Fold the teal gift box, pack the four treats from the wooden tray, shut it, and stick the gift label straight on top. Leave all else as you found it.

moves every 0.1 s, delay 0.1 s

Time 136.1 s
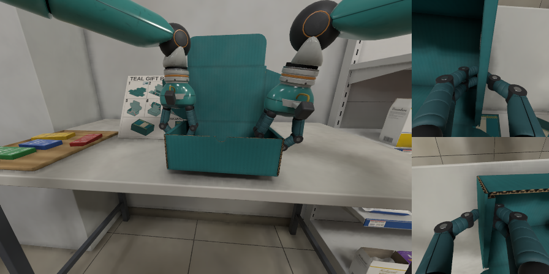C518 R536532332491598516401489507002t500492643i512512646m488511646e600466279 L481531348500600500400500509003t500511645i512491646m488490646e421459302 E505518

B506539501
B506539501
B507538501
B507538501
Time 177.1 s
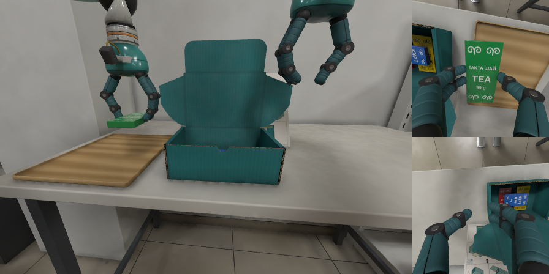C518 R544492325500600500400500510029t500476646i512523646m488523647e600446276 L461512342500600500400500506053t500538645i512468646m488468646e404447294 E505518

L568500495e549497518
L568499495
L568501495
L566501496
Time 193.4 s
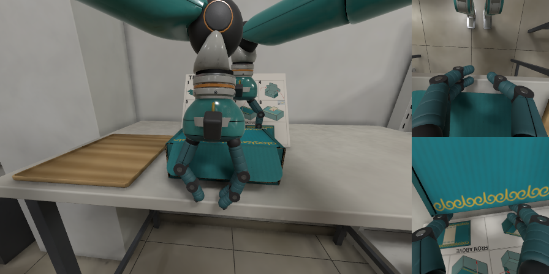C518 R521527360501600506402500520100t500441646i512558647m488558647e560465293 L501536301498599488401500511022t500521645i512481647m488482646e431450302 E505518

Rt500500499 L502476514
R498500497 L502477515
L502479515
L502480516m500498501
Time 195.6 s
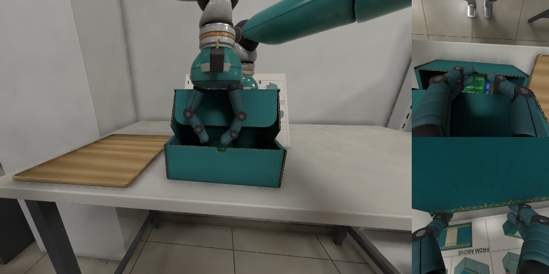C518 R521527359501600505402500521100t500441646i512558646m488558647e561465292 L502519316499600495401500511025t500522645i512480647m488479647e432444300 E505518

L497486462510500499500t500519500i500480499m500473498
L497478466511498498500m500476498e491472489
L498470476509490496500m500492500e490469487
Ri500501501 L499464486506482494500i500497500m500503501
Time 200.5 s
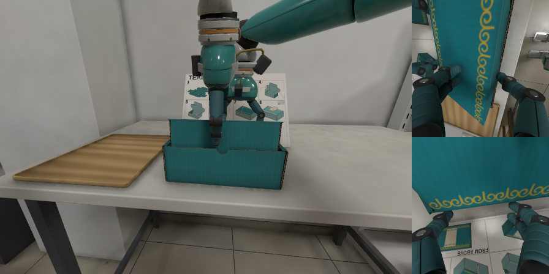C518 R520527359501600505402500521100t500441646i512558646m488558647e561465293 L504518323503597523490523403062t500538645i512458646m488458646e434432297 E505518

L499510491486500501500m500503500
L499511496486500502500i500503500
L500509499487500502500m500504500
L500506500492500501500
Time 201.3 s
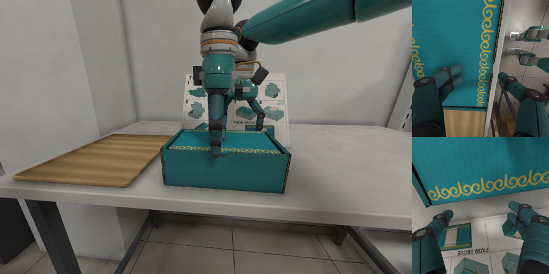C518 R521527359501600505402499521100t500441646i512558646m488558647e561465293 L503522320500600501490501401064t500541646i512459647m488461647e435439299 E505518

R507475503501501501500t500512500i500487500m500488500 L498484500499503500500t500488500i500512500m500512500e498489496
R516455504502502503500i500487500m500488500 L496467501499508500500t500488500i500512500m500512500e494484494
R530461501504504507500i500487500m500488500 L491467502500517500500t500488500i500512500m500512500e489486494
R541483497506506510500t500505500i500487500m500488500 L486482502500526501500t500487500i500513500m500512500e485496497
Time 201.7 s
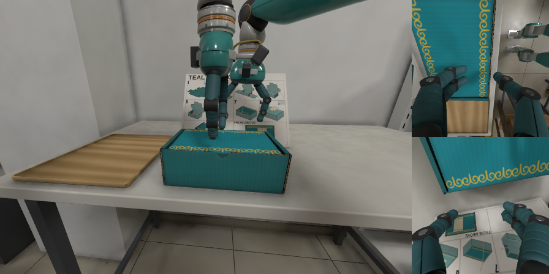C518 R527514360496600509403494524076t500452646i512545646m488546647e570458291 L501512320500600500476500403040t500529646i512471647m488473647e432434297 E505518

R548491498507508512500t500504500i500488500m500488500 L485486505500530501500t500496499i500503499m500503499
R550493498508508513500t500506500i500488500m500488500e562501475 L483488505500531501500t500485495i500512497m500512497
R551494498509509515500t500508500i500488500m500488500e560503469 L483487504500531500500t500498499i500502499m500501499
R554495497510510516500t500509500i500488500m500488500e558507464 L483487503500531500500t500486496i500511497m500510497
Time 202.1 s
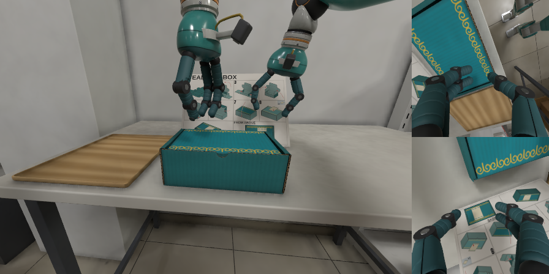C518 R548510359478595523410471533056t500458646i512531646m488532647e598458280 L494506321500600500435501424017t500517643i512481645m488483645e424434296 E505518

R560498499511511519500t500512500i500489500m500488500e555513459 L484490503500530500500t500502502i500500501m500499501
R563498501512512521500t500512500i500495500m500495500e550515454 L486489504500528500500t500495499i500505499m500505499
R563502502513514522500t500512500i500496500m500495500e542517454 L488491504500523501500t500486494i500512496m500512496
R561505502514514523500t500504499m500497499 L490493502500518501500t500504502i500498502m500498502
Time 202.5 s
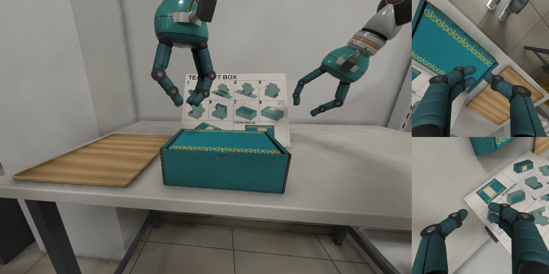C518 R574510360457579544431440540033t500472646i512522646m488523647e620464261 L488501323500600500410500457006t500511642i512487644m488488644e418434295 E505518

R560505504515514523500t500513496i500488497m500487497 L492494502500516500500i500495502
R559507504515515523500t500504500i500499500m500499500 L492496502499514500500m500491503
R558508505514515523500t500513496i500492497m500492497 L493495502499513501500i500496501
R553507504513513520500t500499501i500505501m500505501 L494495502500512501500m500498500
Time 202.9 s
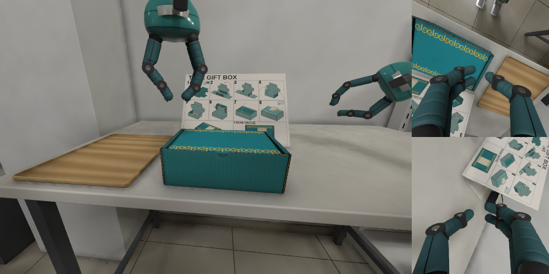C518 R600512362447549570466413536018t500481644i512516645m488516645e628477246 L484499324500600500402500478018t500518646i512483646m488483646e415435294 E505518

R533505502508508512500t500498501m500504501 L496497501500507500500
R513503501503503505500i500505502
hold
L500500500500500500500
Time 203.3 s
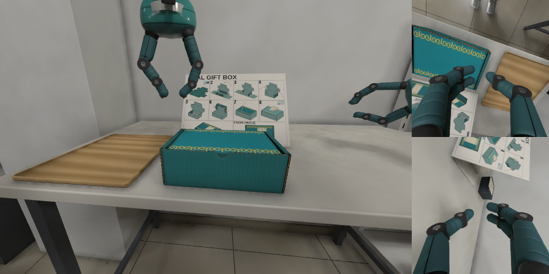C518 R609512363448537576479407531023t500479645i512520646m488520646e628484244 L483498324500600500401500484019t500519646i512482646m488482646e414435294 E505518

hold
hold
B501499501
B508497505
B522493514
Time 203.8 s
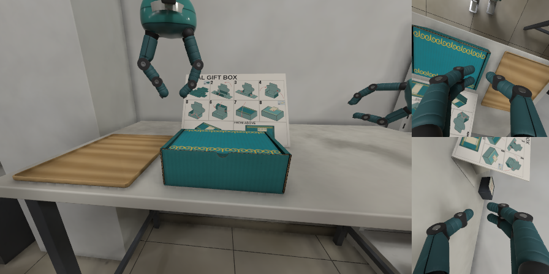C518 R609512363448537576479407531024t500479645i512520646m488520646e628484245 L483498324500600500401500484019t500519646i512482646m488482646e415435295 E505518

L501502503 B536489523
B547485530
B551484532
B550484532
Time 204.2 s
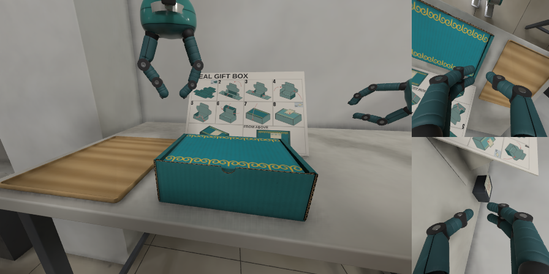C518 R609513363448538576479407531024t500479645i512520646m488520646e628484244 L483498324500600500401500484019t500519646i512482646m488482646e414435294 E505518

B543487527
B531490520
B517495511
hold
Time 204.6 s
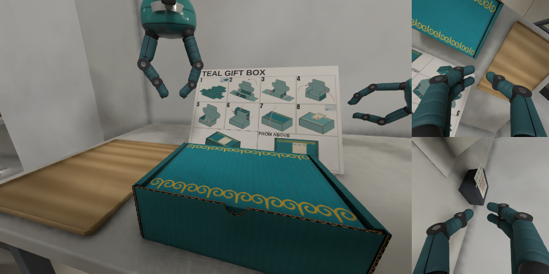C518 R609513363447538576479407531024t500479645i512520646m488520646e628484243 L483498324500600499401500484019t500519646i512482646m488482646e414435293 E505518

hold
hold
hold
hold
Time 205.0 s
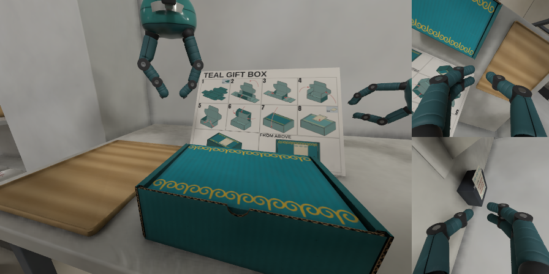C518 R609513363448538576479407531024t500479645i512520646m488520646e628484244 L483498324500600500401500484019t500519646i512482646m488482646e414435294 E505518

hold
hold
R491516509509500506500e488536504
R484532518518501511500e472569510
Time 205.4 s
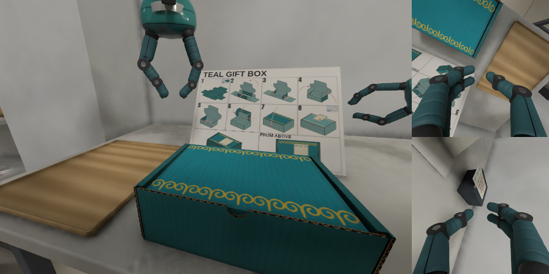C518 R607514365446531578482405526024t500479645i512520647m488520646e626490245 L483498324500600500401500484019t500519646i512482646m488482646e414435294 E505518

R482537518517502512500e464568513
R481526515514502509500e463549515
R479519512510501506500e469531513
R480514509506500504500
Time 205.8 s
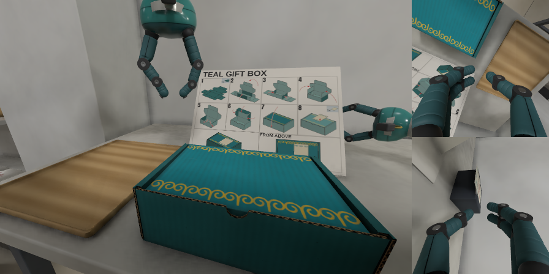C518 R599527371445507583496400505024t500479645i512520646m488520646e611512251 L483498324500600500401500484019t500519646i512482646m488482646e414435294 E505518

R488507506
R495502503
hold
hold
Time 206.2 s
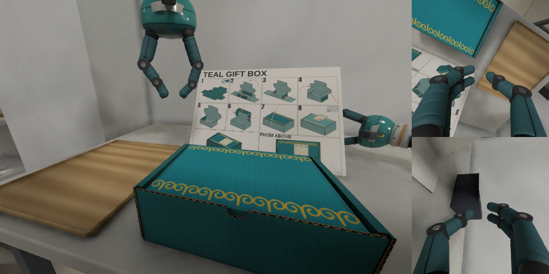C518 R595528373444504583498400503024t500479645i512520646m488520646e608514253 L483498324500600500401500484019t500519646i512482646m488482646e414435294 E505518

hold
hold
R489500505
R478500510
R476500510
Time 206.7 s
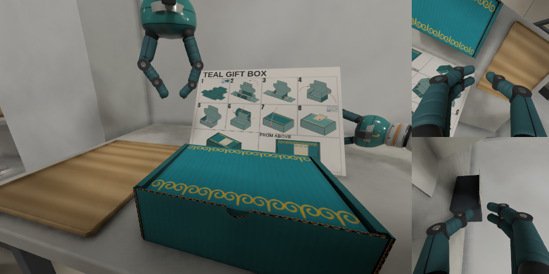C518 R590528375444504583498400503024t500479645i512520646m488520646e607515254 L483498324500600500401500484019t500519646i512482646m488482646e414435294 E505518

R479501508
R483501507
R486500505
R491500503
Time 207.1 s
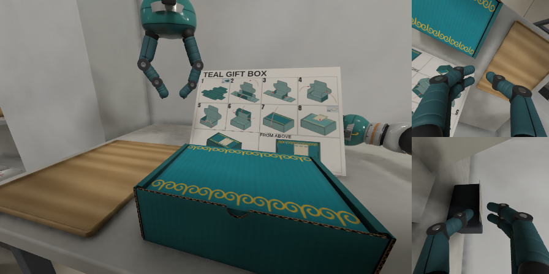C518 R582528378444504583498400503024t500479645i512520646m488520646e604516256 L483498324500600500401500484019t500519646i512482646m488482646e414435294 E505518

R496500501
hold
hold
hold
R497499503500501501500t500504500i500495500m500496500
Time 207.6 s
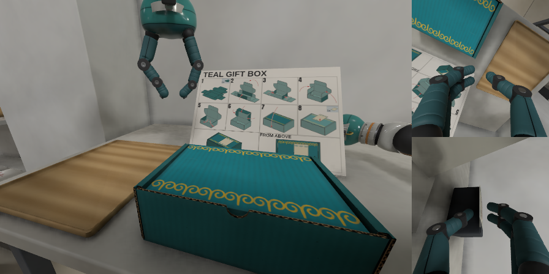C518 R581528378444504583498400503024t500479645i512520646m488520646e603516256 L483498324500600500401500484019t500519646i512482646m488482646e414435294 E505518

R494499505
Rt500504500i500495500m500496500
Rt500504500i500495500m500496500
R500500500t500504500i500495500m500496500
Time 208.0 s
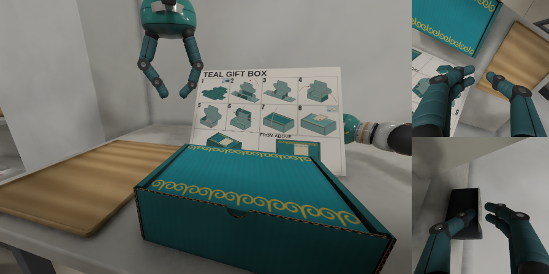C518 R580528380445504583498400503014t500483645i512514647m488516646e602516257 L483498324500600500401500484019t500519646i512482646m488482646e414435294 E505518

Rt500504500i500495500m500496500
Rt500504500i500495500m500495500
Rt500504500i500495500m500495500
Rt500504500i500495500m500495500
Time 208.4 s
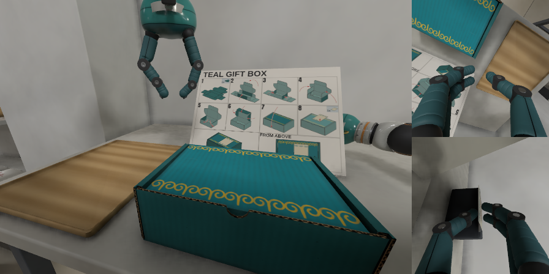C518 R580528380445504583498400503004t500488645i512509647m488511646e602516257 L483498324500600500401500484019t500519646i512482646m488482646e414435294 E505518

Rt500504500i500495500m500495500
Rt500504500m500495500
Rt500504500i500499500
Rt500506497i500495497m500496498
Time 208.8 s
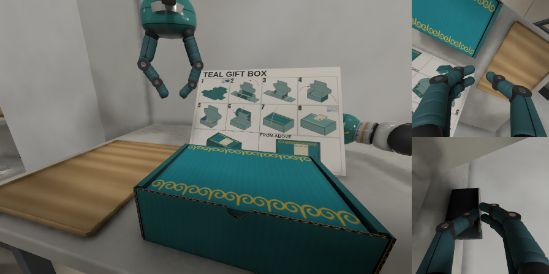C518 R580528380445504583498400503000t500491646i512506647m488507647e602516257 L483498324500600500401500484019t500519646i512482646m488482646e414435294 E505518

Rt500518490i500485492m500487493
Rt500528481i500476486m500478487
R499499497t500529479i500474484m500476485
R499498494t500529480m500476486
